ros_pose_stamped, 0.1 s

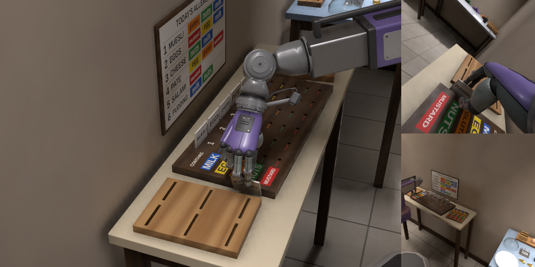R 540 376 54, 0 0 -100, 1 100 0, 31, tips 15 24 122, 24 71 123, 7 70 123, -9 31 78, -18 32 70. Base. Camera 278 1260 742, 32 -78 -54, -93 -37 -2
pose: {position: {x: 0.5398, y: 0.3760, z: 0.0543}, orientation: {x: -0.004, y: -1.000, z: 0.001, w: 0.002}}
gripper: {position: 0.0313}
thumb: {thumb_x: 0.0152, thumb_y: 0.0245, thumb_z: 0.1218}
index: {index_x: 0.0236, index_y: 0.0710, index_z: 0.1230}
middle: {middle_x: 0.0067, middle_y: 0.0705, middle_z: 0.1227}
ring: {ring_x: -0.0086, ring_y: 0.0310, ring_z: 0.0781}
little: {little_x: -0.0184, little_y: 0.0321, little_z: 0.0702}
base: {forward: 0.0000, left: 0.0000, turn_left: 0.000}

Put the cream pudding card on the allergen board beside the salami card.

pose: {position: {x: 0.5398, y: 0.3734, z: 0.0524}, orientation: {x: -0.004, y: -1.000, z: 0.001, w: 0.002}}
gripper: {position: 0.0308}
thumb: {thumb_x: 0.0152, thumb_y: 0.0242, thumb_z: 0.1218}
index: {index_x: 0.0236, index_y: 0.0706, index_z: 0.1222}
middle: {middle_x: 0.0061, middle_y: 0.0701, middle_z: 0.1227}
ring: {ring_x: -0.0086, ring_y: 0.0307, ring_z: 0.0776}
little: {little_x: -0.0180, little_y: 0.0327, little_z: 0.0702}
